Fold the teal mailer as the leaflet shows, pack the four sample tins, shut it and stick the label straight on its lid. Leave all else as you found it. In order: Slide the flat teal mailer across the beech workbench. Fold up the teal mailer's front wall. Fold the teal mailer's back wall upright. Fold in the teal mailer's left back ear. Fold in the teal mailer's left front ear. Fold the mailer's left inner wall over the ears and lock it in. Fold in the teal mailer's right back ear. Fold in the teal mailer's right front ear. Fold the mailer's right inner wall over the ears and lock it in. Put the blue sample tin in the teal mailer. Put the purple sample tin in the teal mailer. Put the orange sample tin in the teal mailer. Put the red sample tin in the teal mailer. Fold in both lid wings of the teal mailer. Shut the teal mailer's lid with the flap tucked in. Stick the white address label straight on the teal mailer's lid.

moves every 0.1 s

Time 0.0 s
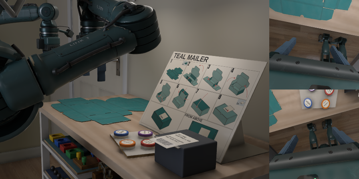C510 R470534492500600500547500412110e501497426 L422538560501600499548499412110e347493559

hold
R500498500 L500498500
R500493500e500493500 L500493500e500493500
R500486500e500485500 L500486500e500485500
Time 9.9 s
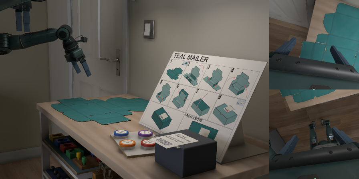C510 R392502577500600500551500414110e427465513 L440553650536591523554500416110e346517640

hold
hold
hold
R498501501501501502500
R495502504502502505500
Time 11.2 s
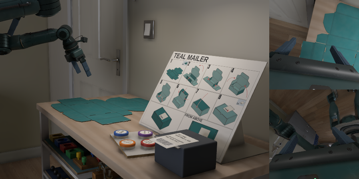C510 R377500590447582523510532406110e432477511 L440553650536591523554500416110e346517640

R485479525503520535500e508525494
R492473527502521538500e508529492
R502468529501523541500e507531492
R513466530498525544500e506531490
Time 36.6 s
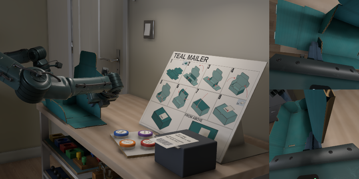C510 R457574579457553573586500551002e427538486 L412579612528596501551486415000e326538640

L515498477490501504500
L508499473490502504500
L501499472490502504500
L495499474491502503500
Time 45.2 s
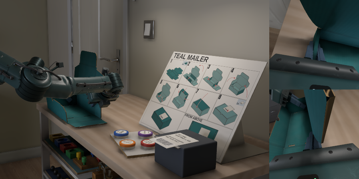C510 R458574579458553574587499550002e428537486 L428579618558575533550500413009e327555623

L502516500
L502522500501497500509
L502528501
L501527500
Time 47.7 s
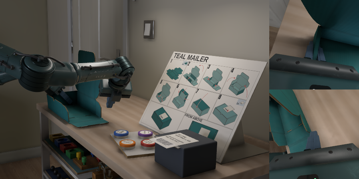C510 R475571560474575561596513525000e433528478 L428581618556576533551500414009e327555622

R492503517493513505500
R492502518493513505500e501497504
R492502518494513505500
R491502515494511505500 L501503500501499498500
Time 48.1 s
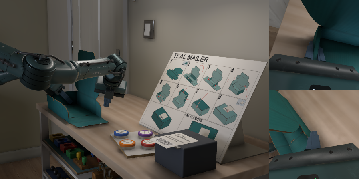C510 R471572568480580557598522504000e433527480 L428581618556576533551500414009e327555622

R487506501496507504500
R483508488499503501500
R479506485499503499500
R476502491498506498500
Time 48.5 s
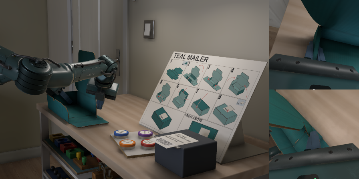C510 R464574565483581556597524495000e432529472 L428581618556576533551500414009e327555622

R477501498497510496500
R479501503496513495500
R480501508495515495500
R482501511494515496500
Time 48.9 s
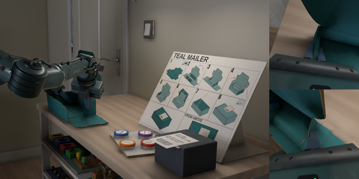C510 R455574566500585552596515475000e430530466 L428581617556576533550500414009e327555622

R486500515494515497500
R491500518494515497500
R496500521493515498500e505499531
R500501522493516499500
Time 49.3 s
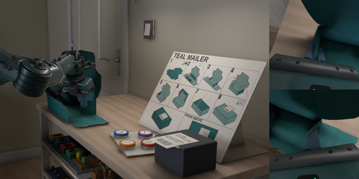C510 R450574573515589542588507453000e431530476 L428581618556576534551500414009e327555622

R506500523493516499500
R508500521493514500500
R506500513496509500500
hold
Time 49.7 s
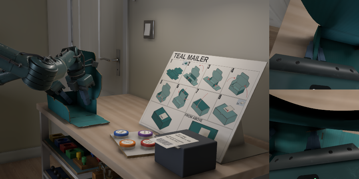C510 R452574581524593530577500436000e432529491 L428581618555576534552500415009e328555622

hold
hold
R488499482502506498500
R476498464503512497500
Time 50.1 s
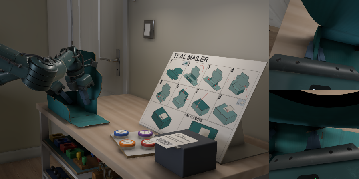C510 R451574579526592530574500433000e431530487 L428581618555576534552500415009e328555622

R478496453502513498500
R487494449500512499500
R491493446499512500500
R489494446500512501500e494492455
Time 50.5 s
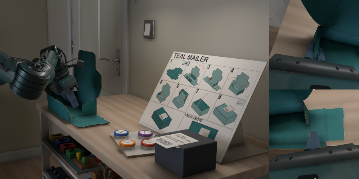C510 R444571557534590526560500420000e430532468 L428581618556576534552500414009e328555622

R481501450500511501500e491493458
R472509457499510500500
R466516474499507500500
R467519494
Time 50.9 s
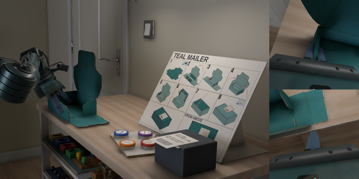C510 R433574539538590521549500413000e426532454 L428581618556576534552500414009e328555622

R483517513
R501513524
R515507523500500502500
R523501517500500503500
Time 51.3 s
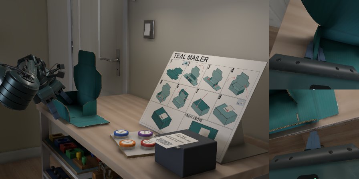C510 R431579546537591520548500412000e425537462 L428581618556576534552500414009e328555622

R525498515501499506500
R524499517502499509500
R519499521502500510500
R514499524502500511500e507496521
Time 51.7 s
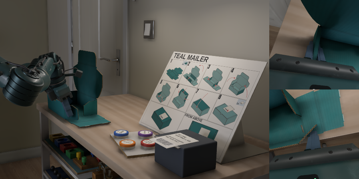C510 R440579554525594522548507413000e428535467 L428581618555576535553500415009e328555622

R506498527502499511500
R499498528502498510500
R491499527502498510500
R485499524502499511500
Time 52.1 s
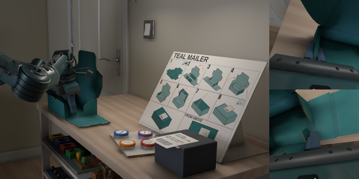C510 R440578566509597524548517414000e429535478 L428581618555576534552500415009e328555622

R478499518502498511500
R476499512502498510500
R485500506501499506500
R495501502
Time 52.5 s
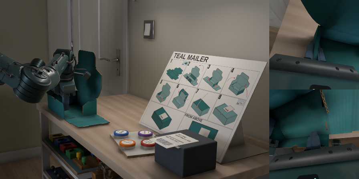C510 R432578571495596526547525415000e428537483 L428581618556576534551500414009e328555622

hold
hold
R514495494504502494500
R527490488507504488500
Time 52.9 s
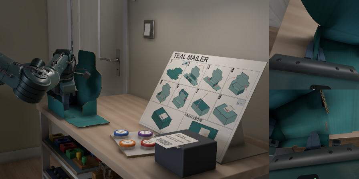C510 R434577571499596529547526415000e428537481 L428581618556576534551500414009e328555622

R529488482508505486500
R523489479509505485500
R515490473509505485500
R508491468508505486500
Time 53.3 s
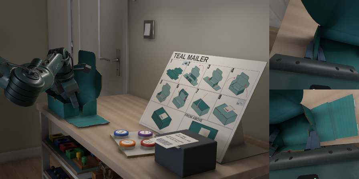C510 R444572561522589540546527415000e427535465 L428581618556576534551500414009e328555622

R503492466508505486500e488492452
R500494465508505485500 L501502500
R496499466508505485500 L501499500500499497500
R492503467508505486500 L501495500498499496500
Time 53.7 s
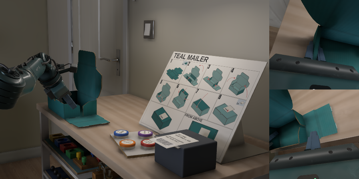C510 R444570546544576549546528416000e420532444 L428581618556575534552500414009e327555622

R490508469508504486500 L500492500496500496500
R491512473508504485500 L500491499496501497500
R497521481508505485500 L500491500496500497500
R502527489508505487500 L500492501496500498500
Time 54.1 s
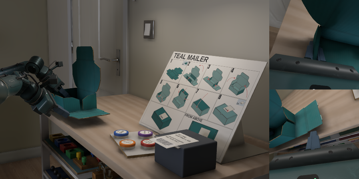C510 R441575534561558554546529416000e409532431 L428578618560574530552492415009e326555623

R502520496505503492500 L500495501
L500497500499500499500
R501500500500500499500
hold
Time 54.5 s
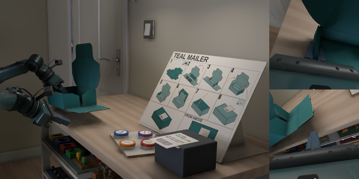C510 R441580533567551555546530416000e405535430 L428576618561574528551490415009e325555624

hold
R514501508507502498500
R527499516515504496500e497515511
R525491516518505497500
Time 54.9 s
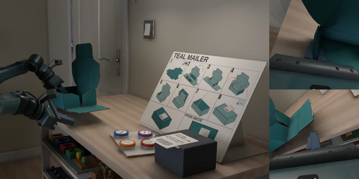C510 R447580537570543558544537419000e404539432 L428576618561574528551490415009e325555624

R517481513518504500512 L500501500
R508476510517502504500 L500504500501500501500
R503474510515499508530 L500507499503500502500
R503477512513496512500 L501508498505501502500
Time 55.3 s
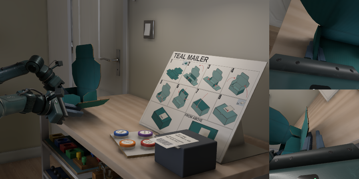C510 R452571542569532565539559429017e404540433 L428578618560575529553491415009e326555623

R505482516511494514533 L500508499505501502500
R506489521504491513500 L500509500506502503500
R507493525498490510500 L500510499507503503500
R504493528498493506500
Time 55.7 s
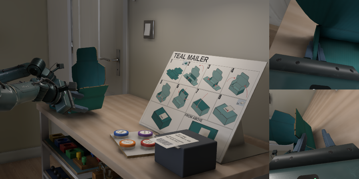C510 R454566550555539574534570438050e412535436 L429581618556576533555496417010e327556621

R498493530499497503500e518503524 L499503499
R495495532
R494498532
R493503527
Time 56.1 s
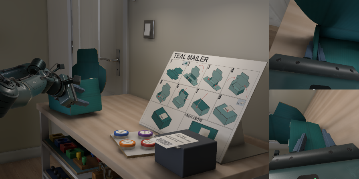C510 R452564563552540575534571438050e417538447 L429581618556576534553499415010e328555621

R494506523
R496507520498500499500
R498509516495500498500
R499508510490499496500 L500503501501501498500
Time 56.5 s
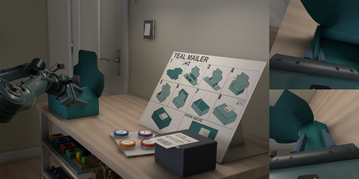C510 R450566571553542574535569436050e418543456 L428581617556576534552500415009e328555621

R499507505485499495500
R500506504483499494500
R500506504483499494500e513492518
R500506504483499494500
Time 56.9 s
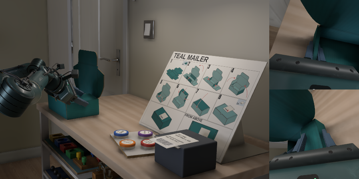C510 R450568573556552564542549423050e423541463 L428581617556576534552500415009e328555621

R500505504484499494500
R500504502490499496500
R501502501
hold
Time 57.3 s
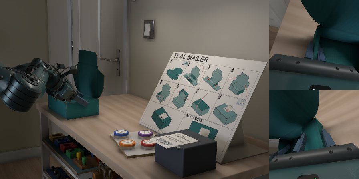C510 R450569574559558556546534418050e425540468 L428581617556576534552500415009e328555621

hold
R502504502493500499500
R503507503485499497500
R504508504482499495500
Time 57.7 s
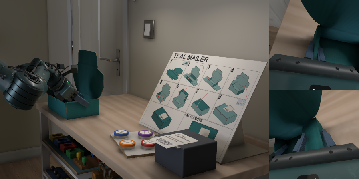C510 R451570575560562551547524415050e426539472 L428581617556576534552500415009e328555622

R504509503482499496500
R505512501483499500500
R507516497485500504500e505492516
R507517494490500507500e504493507
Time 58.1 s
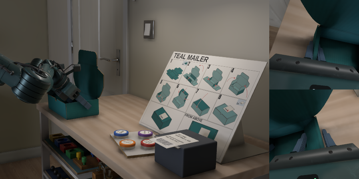C510 R453575575560572535548502412050e428536481 L428581617556576534552500415009e328555621

R507514492494500507493
R507508492497500505500
R507502494499500501475
R505499498501501497500
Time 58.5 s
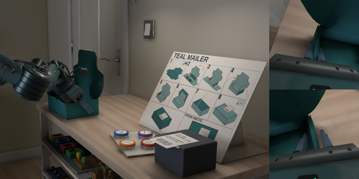C510 R455579573554578531549501413035e429535480 L429581617556575534552500415009e328555621

R504499499502501495464
R504500499501501496500 L498504504
R502501500500502497500
hold
